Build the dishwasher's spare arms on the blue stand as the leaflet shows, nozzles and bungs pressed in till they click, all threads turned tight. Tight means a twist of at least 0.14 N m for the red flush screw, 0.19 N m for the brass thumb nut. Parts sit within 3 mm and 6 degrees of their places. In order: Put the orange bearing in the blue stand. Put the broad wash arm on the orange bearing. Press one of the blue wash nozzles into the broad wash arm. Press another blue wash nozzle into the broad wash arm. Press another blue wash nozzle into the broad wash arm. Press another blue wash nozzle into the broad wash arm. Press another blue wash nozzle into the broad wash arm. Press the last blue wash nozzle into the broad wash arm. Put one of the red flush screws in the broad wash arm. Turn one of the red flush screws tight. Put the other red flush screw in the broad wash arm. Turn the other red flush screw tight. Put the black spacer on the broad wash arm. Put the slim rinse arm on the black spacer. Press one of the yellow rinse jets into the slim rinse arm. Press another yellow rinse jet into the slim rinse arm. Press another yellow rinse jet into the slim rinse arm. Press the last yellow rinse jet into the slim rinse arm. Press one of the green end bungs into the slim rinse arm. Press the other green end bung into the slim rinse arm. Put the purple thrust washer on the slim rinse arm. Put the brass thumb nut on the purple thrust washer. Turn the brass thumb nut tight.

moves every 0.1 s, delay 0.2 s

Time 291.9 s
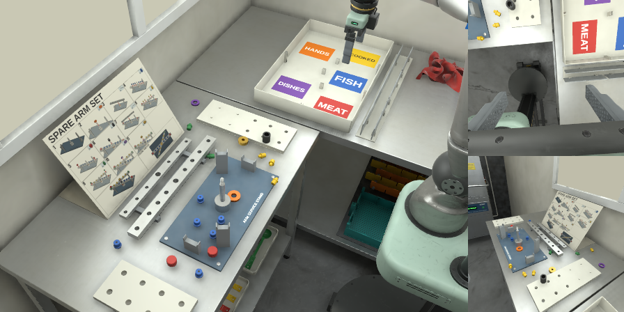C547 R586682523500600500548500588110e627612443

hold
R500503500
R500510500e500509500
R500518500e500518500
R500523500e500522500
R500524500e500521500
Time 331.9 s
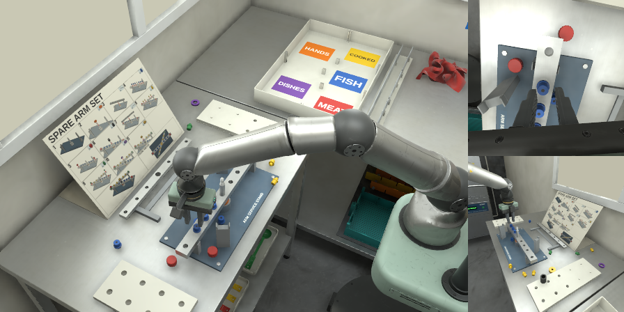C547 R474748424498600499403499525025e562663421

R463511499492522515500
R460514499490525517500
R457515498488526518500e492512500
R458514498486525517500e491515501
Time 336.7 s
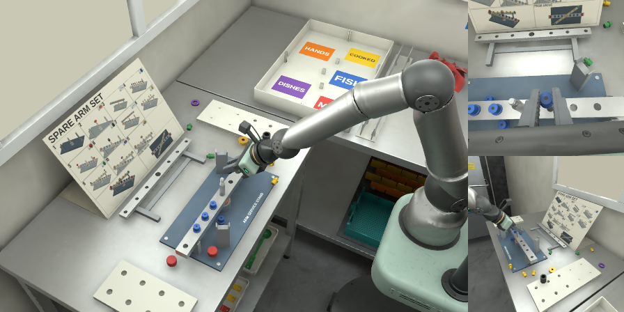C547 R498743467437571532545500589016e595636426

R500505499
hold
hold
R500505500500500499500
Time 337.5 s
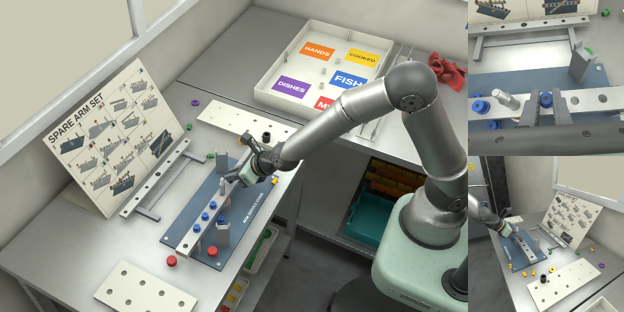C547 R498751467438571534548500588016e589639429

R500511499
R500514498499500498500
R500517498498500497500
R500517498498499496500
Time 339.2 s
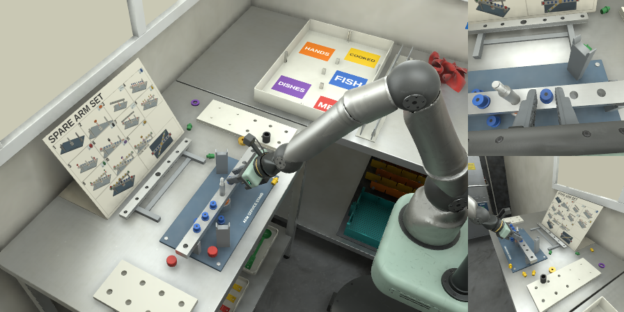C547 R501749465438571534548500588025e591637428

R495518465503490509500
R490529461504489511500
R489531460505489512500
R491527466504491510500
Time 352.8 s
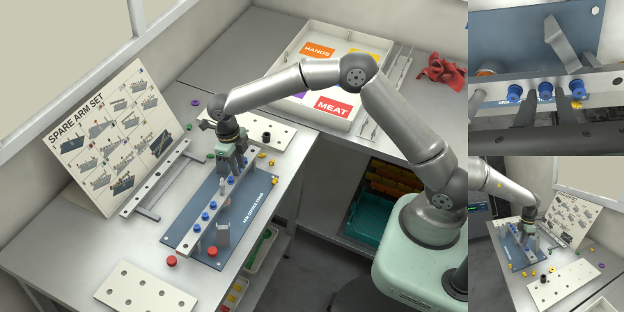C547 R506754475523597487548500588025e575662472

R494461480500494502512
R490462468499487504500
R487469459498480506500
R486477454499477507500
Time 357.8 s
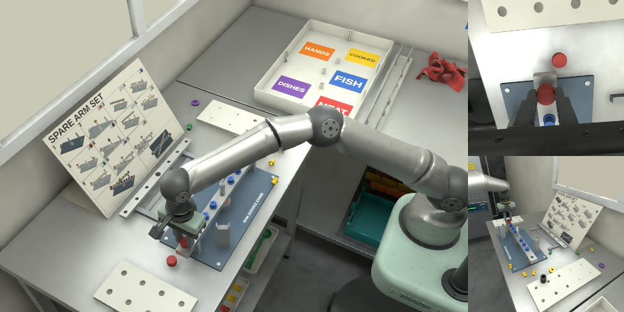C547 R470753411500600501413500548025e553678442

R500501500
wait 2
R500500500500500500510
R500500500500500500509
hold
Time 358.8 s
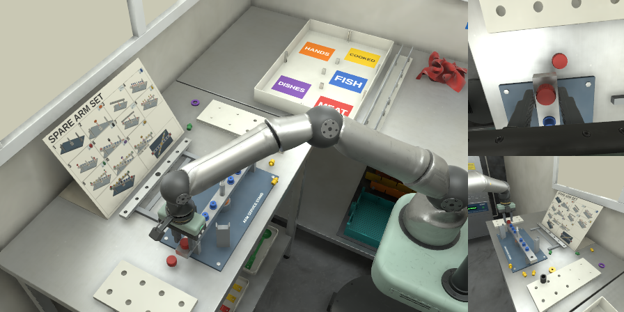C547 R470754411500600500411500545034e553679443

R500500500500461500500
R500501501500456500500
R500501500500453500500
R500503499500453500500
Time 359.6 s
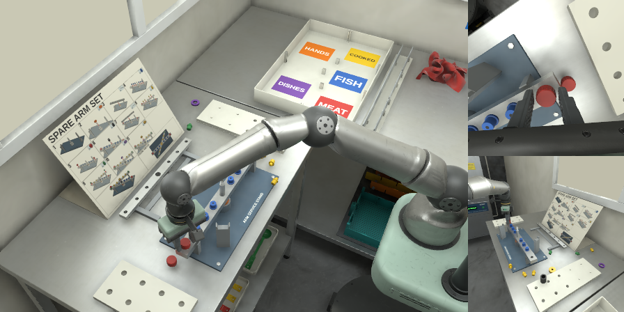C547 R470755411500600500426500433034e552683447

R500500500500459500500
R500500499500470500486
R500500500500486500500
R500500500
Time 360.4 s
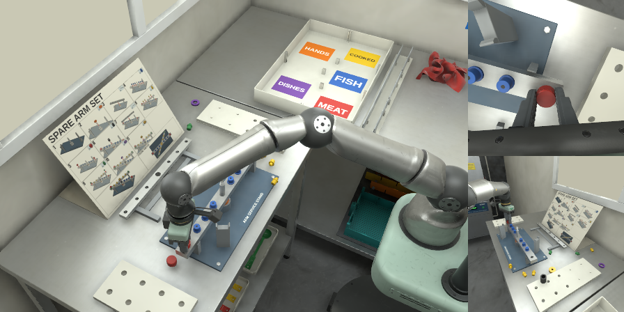C547 R470755411500600500486500401025e551687450

R500500500500554500500
R500500500500554500500
R500500500500554500500
R500500500500554500500
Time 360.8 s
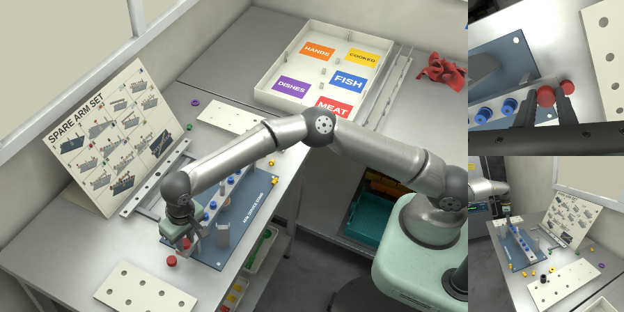C547 R470755411500600500423500436025e551684448

R500500500500554500500e502495495
R500500500500553500500
R500500500500554500500
R500500500500554500500
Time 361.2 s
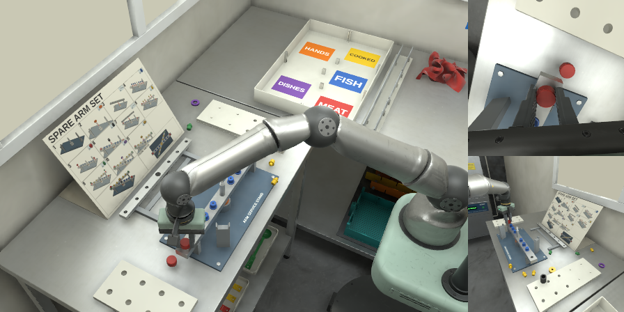C547 R470755411500600500401500512025e552681445

R500500500500554500500
R500500500500554500500
R500500500500554500500e502495494
R500500500500553500500
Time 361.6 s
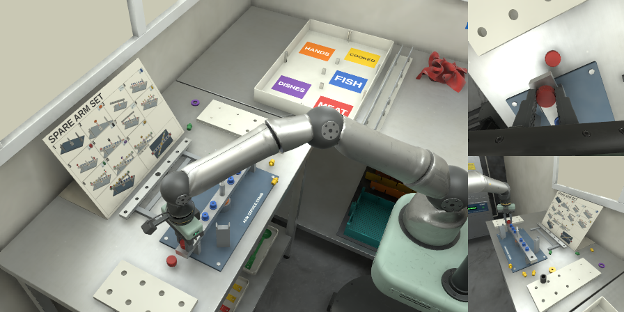C547 R470755411500600500442500581025e553678441

R500500500500553500500
R500500500500554500500
R500500500500554500500
R500500500500554500500
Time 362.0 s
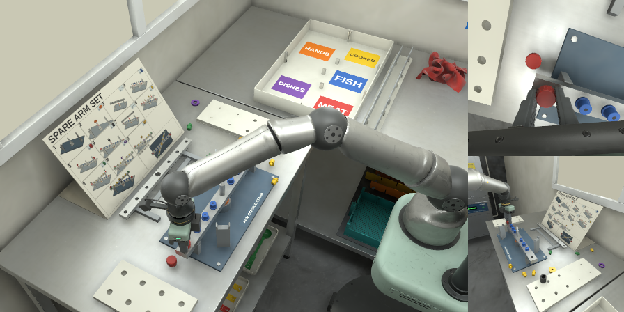C547 R470755411500600500520500598025e554676438

R500500500500554500500e501498492
R500500500500554500500
R500500500500554500500
R500500500500553500500
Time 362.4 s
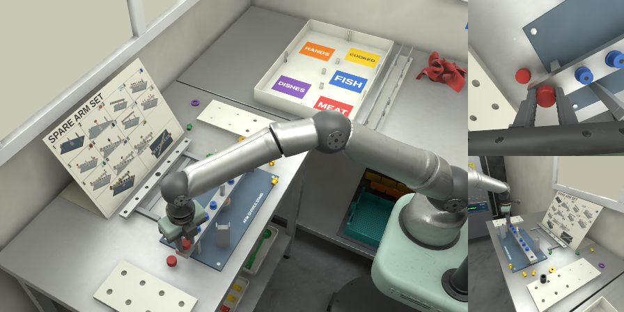C547 R470755411500600500585500552025e555674433

R500500500500553500500
R500500500500542500500
R500500500500520500500
hold
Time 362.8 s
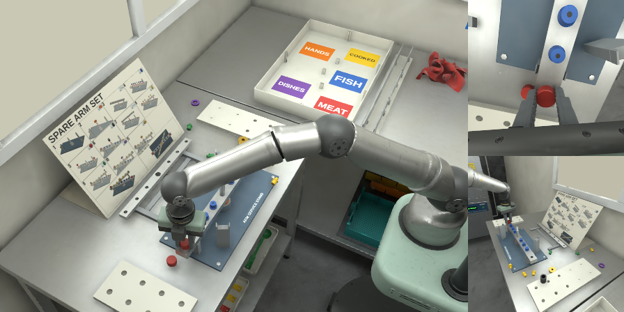C547 R470755411500600500597500475025e555673428

hold
R500500500500500500510
R500500500500500500509
hold
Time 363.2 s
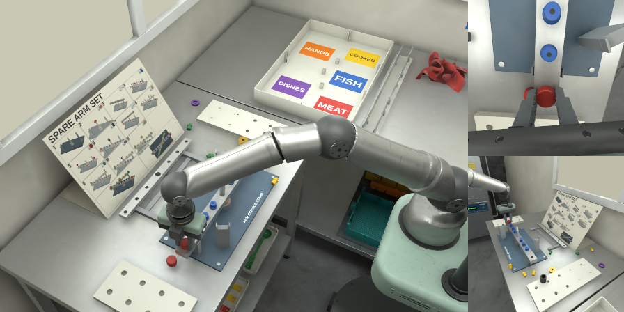C547 R470755411500600500594500466025e555672427

hold
R500500500500496500500
R500500500500477500500
R500500500500457500500
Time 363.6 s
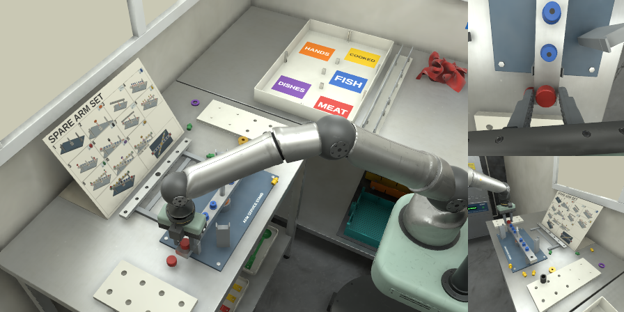C547 R470755411500600500594500467034e555672427

R500500500500448500500e497503514
R500500500500446500500
R500501500500446500500
R500501499500446500500
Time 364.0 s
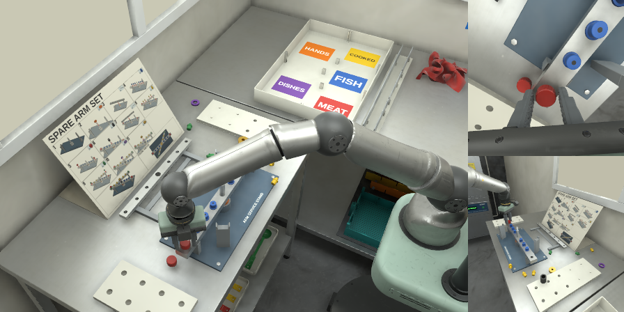C547 R470755411500600500595500530034e555673431

R500500500500447500500
R500499501500447500500
R500500500500446500500
R500500500500446500500e497507511
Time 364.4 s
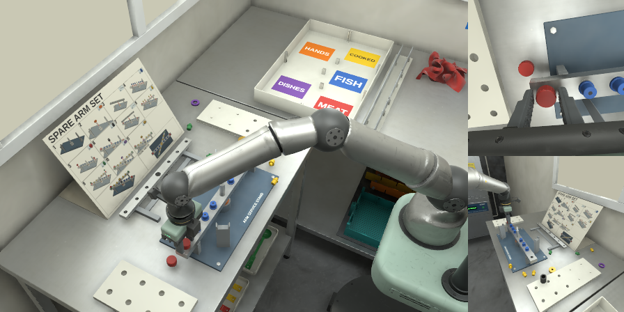C547 R470755411500600500543500590034e554675435

R500500500501446500500
R500500500501446500500
R500500499500447500500
R500501500500447500500
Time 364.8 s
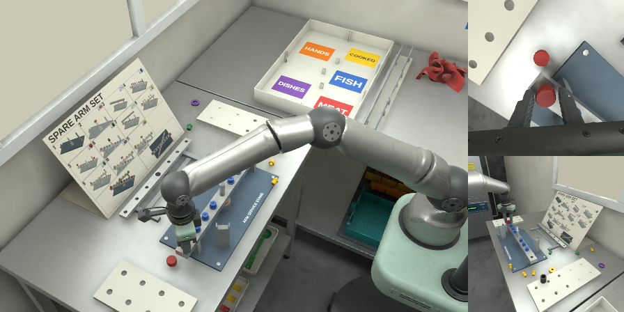C547 R470755411500600500463500593034e553677440

R500500500500446500500e498507510
R500500500500446500500
R500500501500446500500
R500500500500446500500
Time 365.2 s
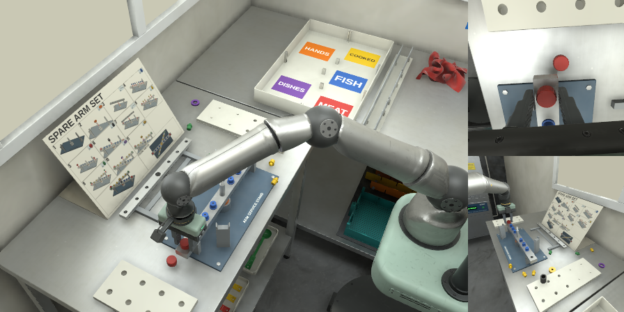C547 R470755411500600500407500536034e553680443

R500500500500447500500
R500501500500447500500e498509508
R500500500500446500500
R500500500500446500500
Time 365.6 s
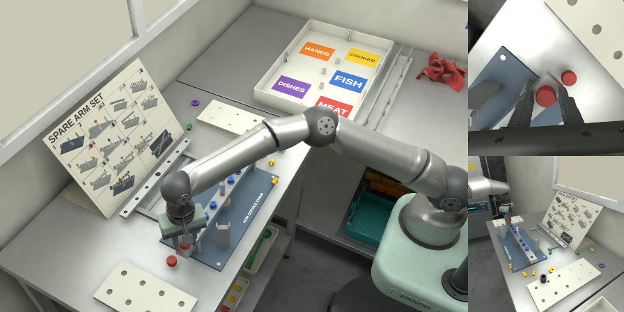C547 R470755411500600500410500456034e552682446

R500500499500446500500
R500500500500450500500
R500500501500469500500e499506505
hold
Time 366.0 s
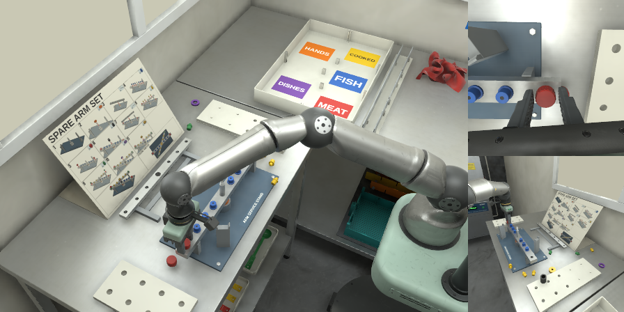C547 R470755411500600500471500404034e551686449

hold
R500500499500500500486
hold
hold
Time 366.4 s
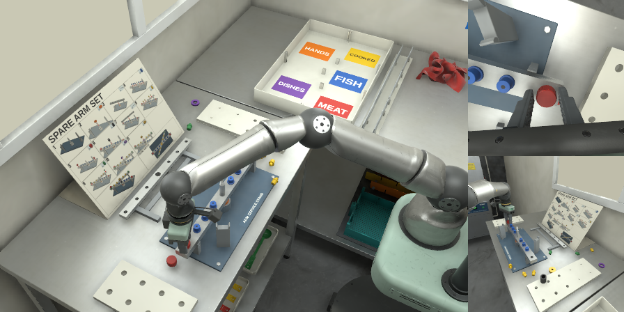C547 R470755411500600500488500401034e551687450

hold
R500500500500504500493
R500500500500523500504
R500500500500543500500
R500500500500552500500
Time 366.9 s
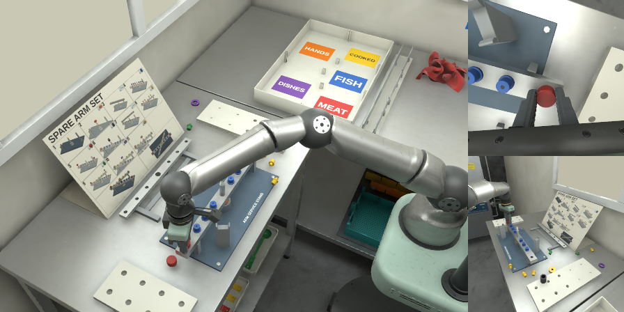C547 R470755411500600500486500401026e551687450

R500500500500554500500e501494496
R500500500500554500500
R500500500500554500500
R500500500500554500500
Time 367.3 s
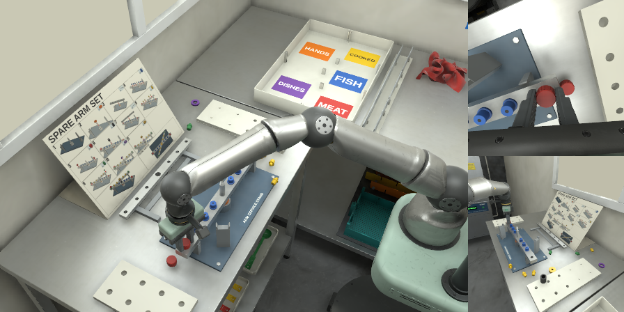C547 R470755411500600500423500436026e551684448

R500500500500554500500
R500500500500553500500e501495494
R500500500500553500500
R500500500500554500500
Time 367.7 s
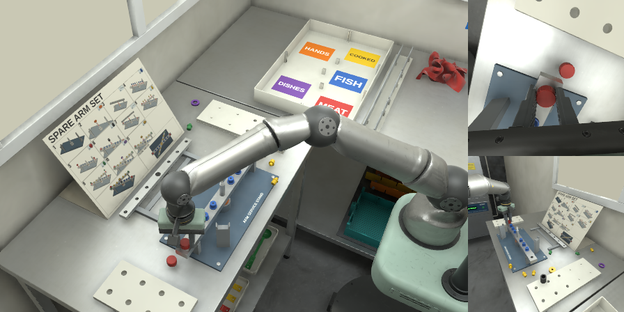C547 R470756411500600500401500513026e552681445

R500500500500554500500
R500500500500554500500
R500500500500554500500
R500500500500554500500e501497493
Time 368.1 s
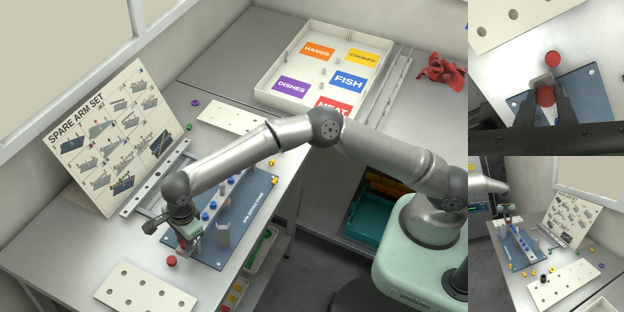C547 R470756411500600500441500581026e553678441

R500500500500554500500
R500500500500554500500
R500500500500554500500
R500500500500554500500
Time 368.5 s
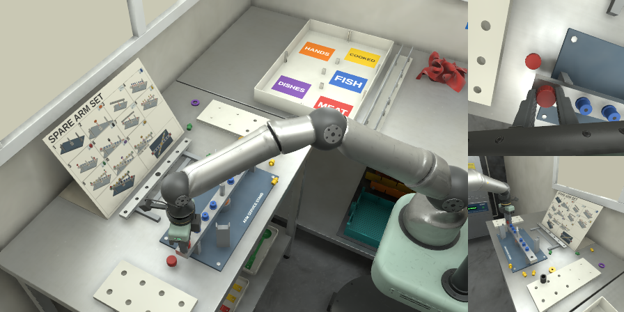C547 R470756411500600500520500598026e554676437

R500500500500554500500
R500500500500553500500
R500500500500553500500e501497493
R500500500500554500500
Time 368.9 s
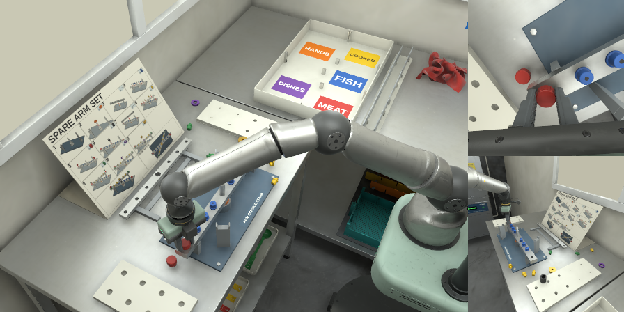C547 R470756411500600500586500552026e555674432

R500500500500550500500
R500500500500531500500
R500500500500511500500
hold
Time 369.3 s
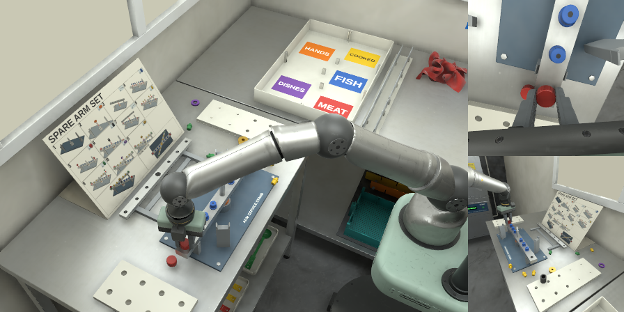C547 R470756411500600500597500475026e555673428

hold
R500500500500500500510
R500500500500500500509
hold
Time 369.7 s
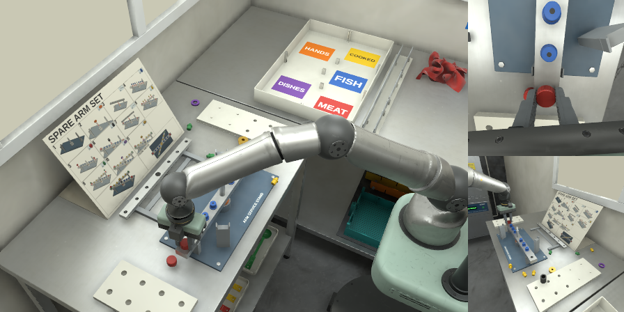C547 R470756411500600500594500466026e555673428

hold
R500500500500496500500
R500500500500477500500
R500500500500457500500
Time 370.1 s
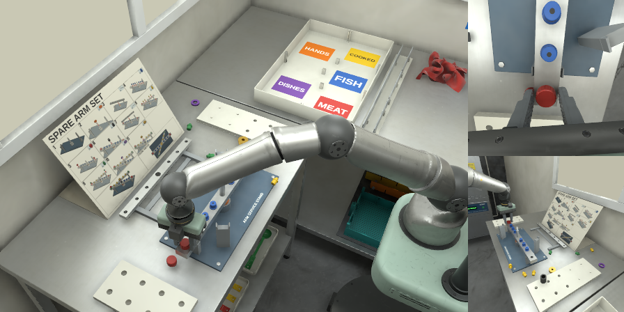C547 R470756411500600500594500467035e555673428

R500501500500448500500
R500501500500446500500
R500500500500446500500
R500499500500446500500e498505514
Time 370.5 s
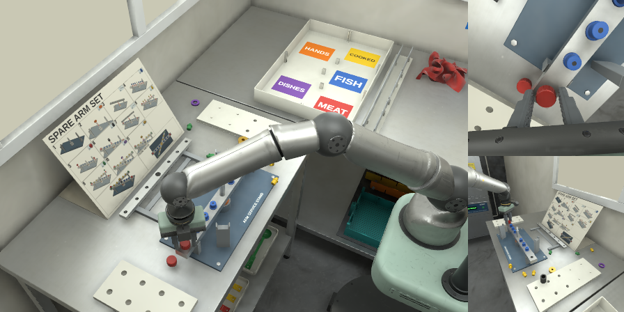C547 R470756411500600500595500530035e555673430

R501500500500446500500
R500500501500447500500
R500500500500447500500
R500500499500446499500
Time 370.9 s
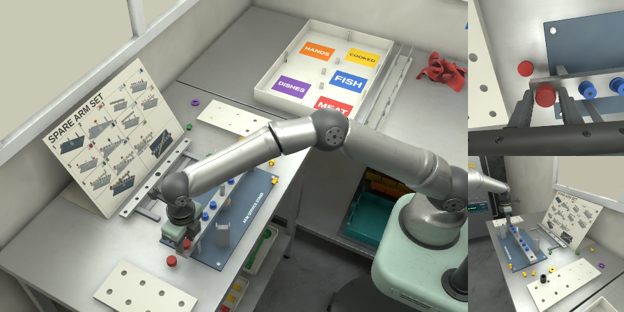C547 R470756411500600500543500590035e554675436

R500500500500446500500
R500500500500447500500
R500500500500446500500e497508511
R500500500500446500500
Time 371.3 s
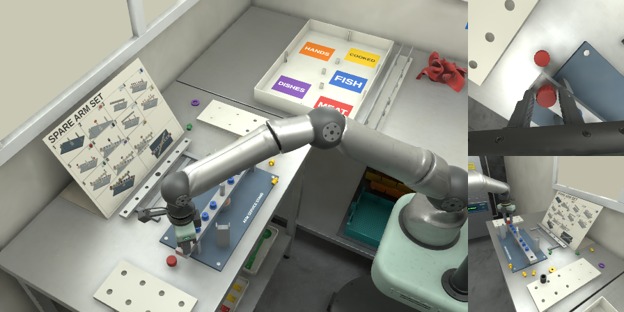C547 R470756411500600500463500593035e553677440

R500500501500447500500
R500500499500446500500
R500501499500446500500
R500500501500446500500
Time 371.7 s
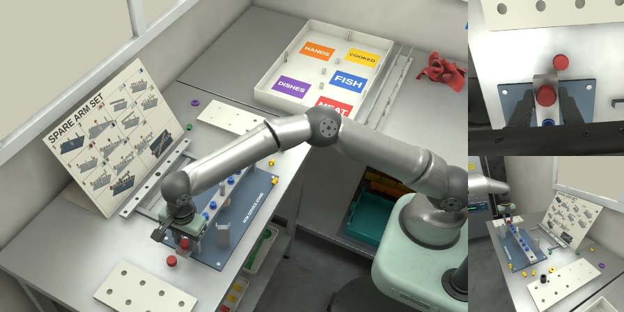C547 R470756411500600500407500536035e552680444

R500500500500446500500e498508508
R500500500500447500500
R500500501500447500500
R500501500500446500500
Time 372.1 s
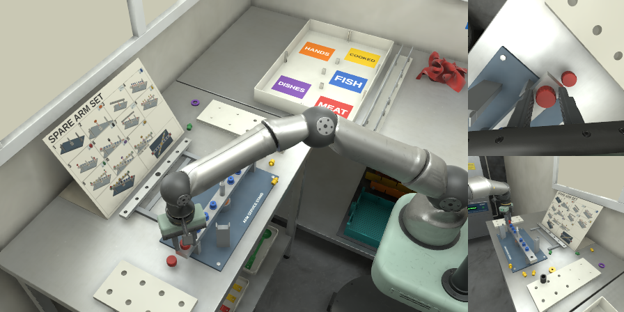C547 R470756411500600500410500456035e551683447

R500500499500446501500e498508507
R500500500500450500500
R500500501500469500500
R500500499
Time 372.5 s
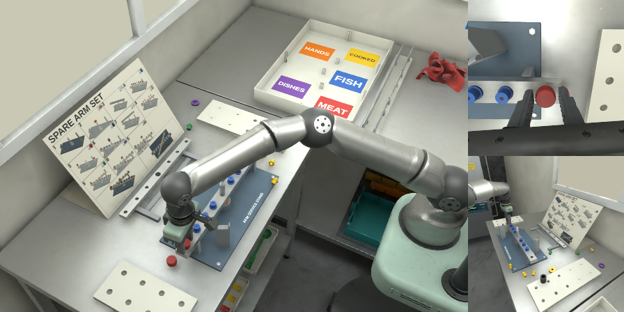C547 R470756411500600500470500404035e551686449

hold
R500500500500500500486
hold
hold
